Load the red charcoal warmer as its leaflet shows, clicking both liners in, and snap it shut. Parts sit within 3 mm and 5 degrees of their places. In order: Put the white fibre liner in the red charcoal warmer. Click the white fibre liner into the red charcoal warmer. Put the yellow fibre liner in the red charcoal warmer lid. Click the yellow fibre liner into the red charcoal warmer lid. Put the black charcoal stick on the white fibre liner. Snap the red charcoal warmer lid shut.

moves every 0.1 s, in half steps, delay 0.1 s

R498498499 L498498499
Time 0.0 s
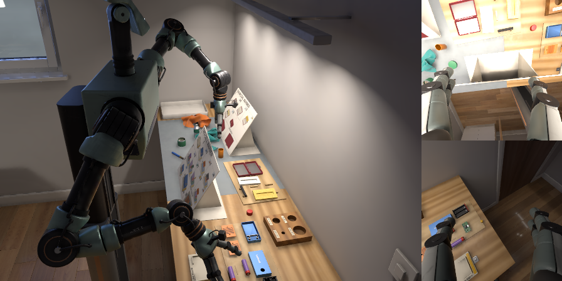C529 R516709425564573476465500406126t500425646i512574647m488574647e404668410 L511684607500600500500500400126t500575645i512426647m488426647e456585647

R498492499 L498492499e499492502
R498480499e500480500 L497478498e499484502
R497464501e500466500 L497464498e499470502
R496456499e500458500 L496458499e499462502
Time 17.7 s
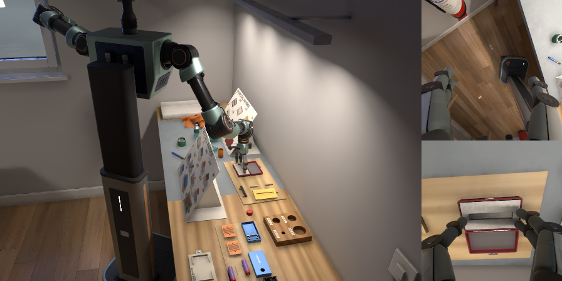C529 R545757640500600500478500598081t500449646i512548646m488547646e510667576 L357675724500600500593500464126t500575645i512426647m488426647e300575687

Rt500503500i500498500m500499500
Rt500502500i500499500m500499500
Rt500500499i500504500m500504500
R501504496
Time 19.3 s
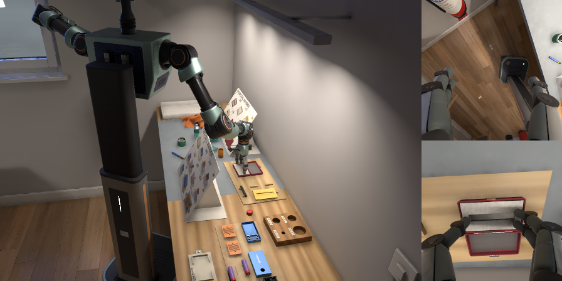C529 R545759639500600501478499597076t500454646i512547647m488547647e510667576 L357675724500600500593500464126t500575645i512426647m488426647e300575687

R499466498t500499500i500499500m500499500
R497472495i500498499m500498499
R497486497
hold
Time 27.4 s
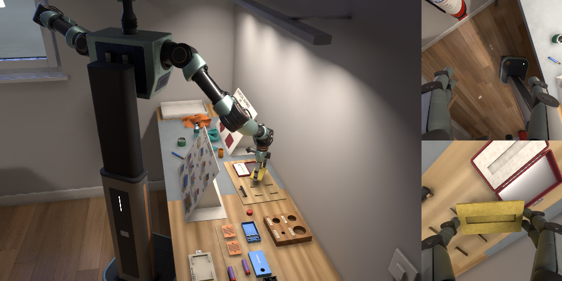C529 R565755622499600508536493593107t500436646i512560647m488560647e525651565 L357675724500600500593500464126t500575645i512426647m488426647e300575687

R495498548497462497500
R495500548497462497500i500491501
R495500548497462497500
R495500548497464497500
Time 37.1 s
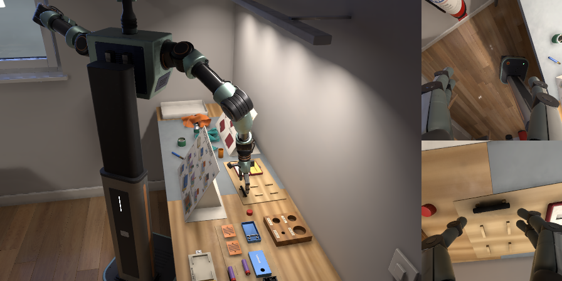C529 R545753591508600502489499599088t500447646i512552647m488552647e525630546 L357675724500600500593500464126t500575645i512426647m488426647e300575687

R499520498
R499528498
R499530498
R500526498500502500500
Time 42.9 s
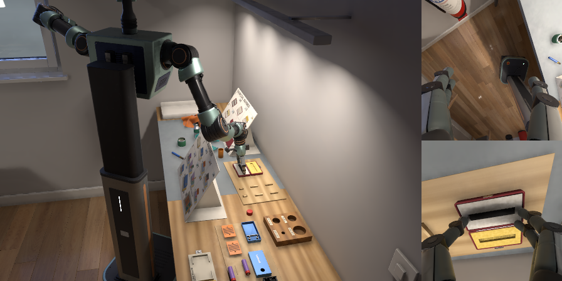C529 R546759640515599503490498600085t500449646i512553647m488549647e506668572 L357675724500600500593500464126t500575645i512426647m488426647e300575687

R500492498t500500499
R500482498i500497500
R500474498
R499472498
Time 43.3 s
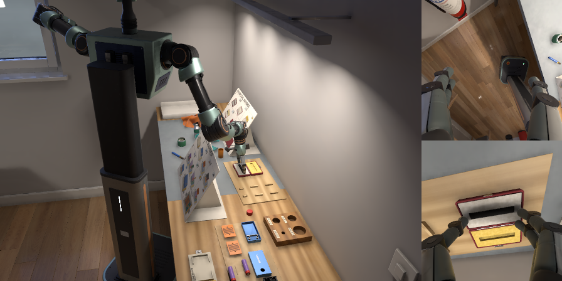C529 R546756640515599503490498600084t500449645i512551647m488549647e507667571 L357675724500600500593500464126t500575645i512426647m488426647e300575687

R499480498
hold
hold
hold
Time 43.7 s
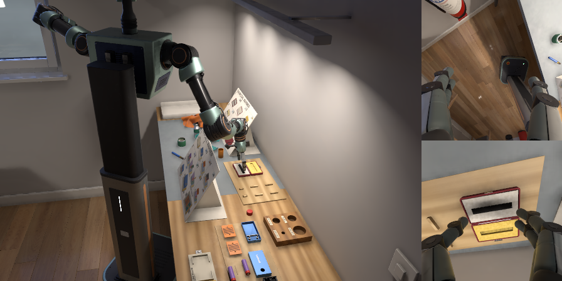C529 R546753640515599503490498600084t500449645i512551647m488549647e508666570 L357675724500600500593500464126t500575645i512426647m488426647e300575687

R506498499502500499500t500491501i500508500m500509500
R512498501506500493500t500485501i500517500m500518500
R520496501509498488500t500478500i500520500m500521500
R530496505511498482500t500485500
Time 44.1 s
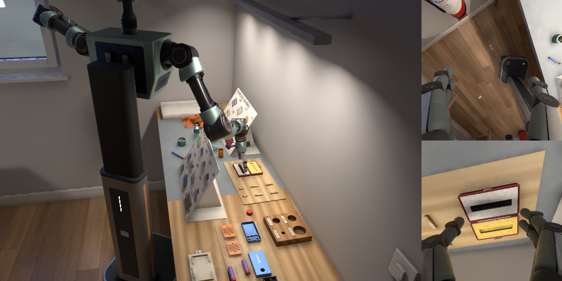C529 R548753640519598507490495599113t500435646i512565647m488565647e508665568 L357675724500600500593500464126t500575645i512426647m488426647e300575687

R547498509511498478500m500507499
R559504512509496480500i500502500
R561508513499496485500
R554512513494498492500
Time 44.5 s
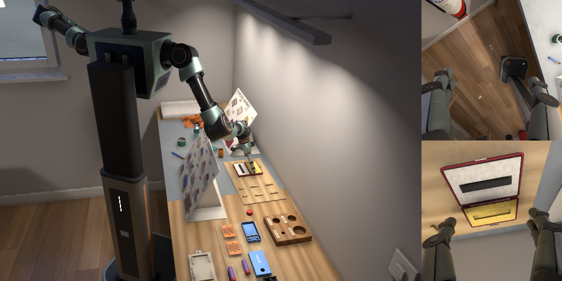C529 R560754643532594512487492599126t500427646i512572647m488572647e509666571 L357675724500600500593500464126t500575645i512426647m488426647e300575687

R541510510493500496500
R523506506494500499500
R510502500496500501500
hold
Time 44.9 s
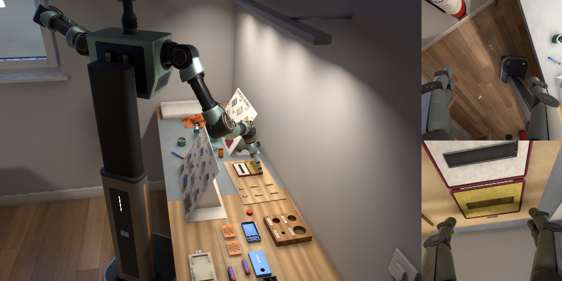C529 R566756645533594507486497599126t500427646i512572647m488572646e511667577 L357675724500600500593500464126t500575645i512426647m488426647e300576687

hold
hold
hold
R504514499
R510526500
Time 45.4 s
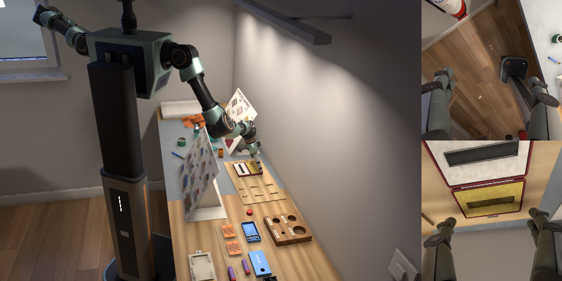C529 R566756644533594507486497599126t500427646i512572647m488572646e511667577 L357675724500600500593500464126t500575645i512426647m488426647e300575687

R510526502
R508520502500500498500
R504514499
R502506499
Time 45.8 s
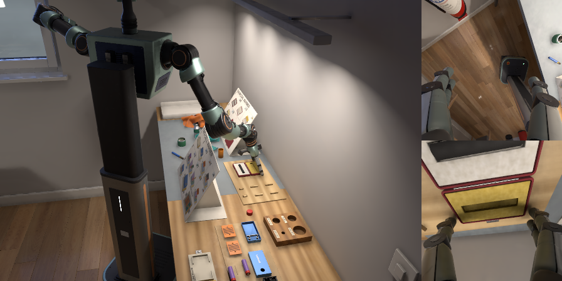C529 R568761645533594507486497599126t500427646i512572647m488572646e510669582 L357675724500600500593500464126t500575645i512426647m488426647e300575687

hold
R500500498
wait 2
Rt500504500i500496500m500495500
Ri500495500
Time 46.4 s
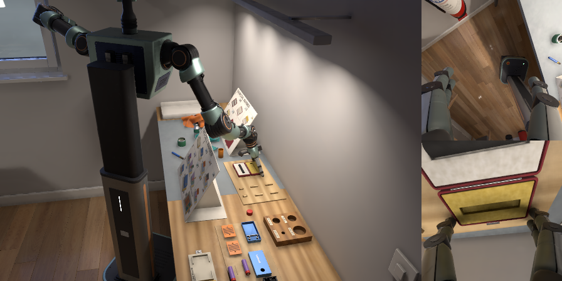C529 R569762645534594507486497599122t500429646i512568647m488567647e510669583 L357675724500600500593500464126t500575645i512426647m488426647e300575687

Rt500504500m500495500
Rt500504500i500496500m500497500
Rt500504500i500499500
Rt500502501i500498501m500498501
R500498498t500503502i500497501m500497501
R500494498
R500486498t500504501i500495501m500497500
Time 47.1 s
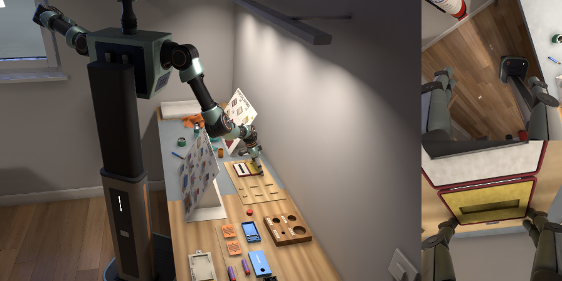C529 R569762645533594507486497599116t500432646i512567647m488564647e510669583 L357675724500600500593500464126t500575645i512426647m488426647e300575687

R499476498
R495468497
R489460495t500503500i500495501m500499500
R479454493m500499500
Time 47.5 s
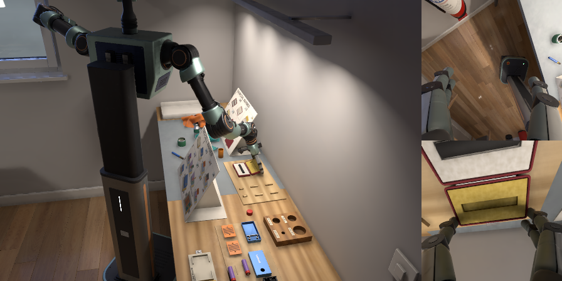C529 R568755645534594507487497599114t500433646i512566647m488561647e511667578 L357675724500600500593500464126t500575645i512426647m488426647e300575687

R467454492i500494501
R457460490t500504501m500499500
R451470488
R452480486t500503501i500496501
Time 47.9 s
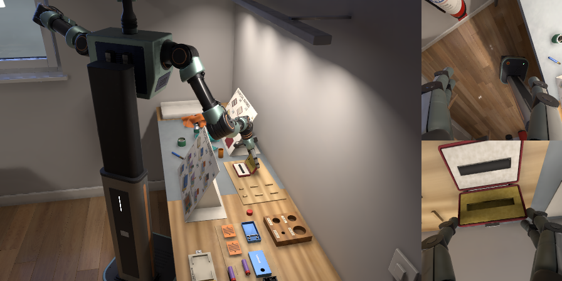C529 R559747643534594507486497599113t500433646i512566647m488560647e511664570 L357675724500600500593500464126t500575645i512426647m488426647e300575687

R458490488t500502500m500501499
R465498492i500497501m500501500
R475502494t500501500m500502500
R483502496i500497500
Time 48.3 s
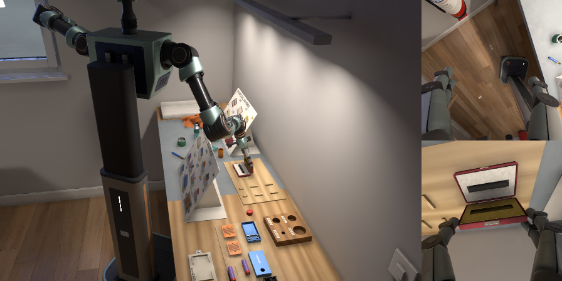C529 R552746641534594507486497599114t500432646i512566647m488561647e508664566 L357675724500600500593500464126t500575645i512426647m488426647e300575687

hold
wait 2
Rt500501500i500499500
Rt500501500i500500501
Rt500498500i500502500m500502500
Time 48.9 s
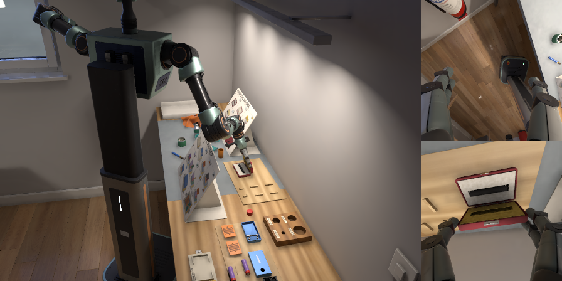C529 R551747641533594507486497599116t500431645i512567646m488563647e506665566 L357675724500600500593500464126t500575645i512426647m488426647e300575687

Rt500497500i500503500m500503500
Rt500495500i500504500m500505500
Rt500496500i500505500m500507500
Rm500506500
hold
Rt500501500
